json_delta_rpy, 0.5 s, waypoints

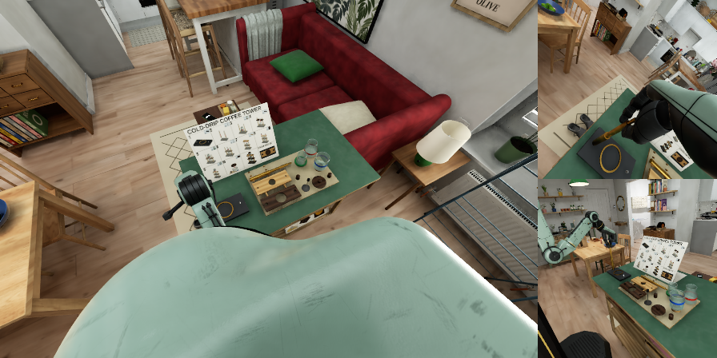R 521 -14 242, 0 0 -100, 100 0 0, 0, tips 12 44 149, 28 66 150, 8 53 88, -13 49 79. Camera 84 -41 953, 40 -30 -86, -60 -80 0

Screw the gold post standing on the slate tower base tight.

{"arm": {"position": {"x": -0.2, "y": 0.4, "z": 0.1}, "rotation": {"roll": -0.1, "pitch": 0.0, "yaw": 0.0}, "thumb": {"thumb_x": 8.3, "thumb_y": -2.3, "thumb_z": 0.1}, "index": {"index_x": -6.8, "index_y": 4.1, "index_z": 0.3}, "middle": {"middle_x": 0.0, "middle_y": 0.0, "middle_z": 0.3}, "ring": {"ring_x": 0.0, "ring_y": 0.0, "ring_z": 0.1}}}
